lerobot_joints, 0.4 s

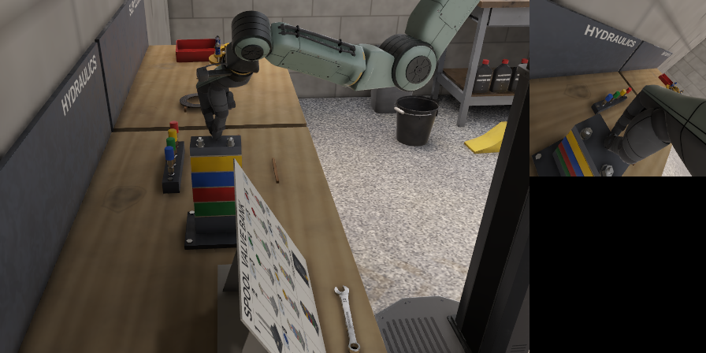R joints -14 27 83 -37 -99 67, 690 27 257, 0 -1 -100, 45 -89 0, 0, tips 26 43 148, 22 67 150, 8 54 76, -14 52 68. Torso joints 833. Base. Camera 681 1058 733, -8 -86 -50, -100 9 1
{"j1.pos": -13.6, "j2.pos": 27.4, "j3.pos": 82.8, "j4.pos": -36.7, "j5.pos": -98.7, "j6.pos": 67.1, "grip.pos": 0, "thumb_x.pos": 26.0, "thumb_y.pos": 42.9, "thumb_z.pos": 148.0, "index_x.pos": 21.7, "index_y.pos": 67.4, "index_z.pos": 150.3, "middle_x.pos": 8.2, "middle_y.pos": 54.0, "middle_z.pos": 76.1, "ring_x.pos": -13.5, "ring_y.pos": 52.0, "ring_z.pos": 67.5, "t1.pos": 832.7, "forward.pos": 0.0, "left.pos": 0.0, "turn_left.pos": 0.0}

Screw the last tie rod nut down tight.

{"j1.pos": -13.6, "j2.pos": 27.4, "j3.pos": 82.8, "j4.pos": -36.7, "j5.pos": -98.7, "j6.pos": 67.2, "grip.pos": 0, "thumb_x.pos": 25.7, "thumb_y.pos": 79.9, "thumb_z.pos": 131.1, "index_x.pos": 29.7, "index_y.pos": 29.5, "index_z.pos": 130.3, "middle_x.pos": 8.2, "middle_y.pos": 53.5, "middle_z.pos": 76.4, "ring_x.pos": -13.5, "ring_y.pos": 52.0, "ring_z.pos": 67.6, "t1.pos": 832.7, "forward.pos": 0.1, "left.pos": 0.0, "turn_left.pos": 0.0}
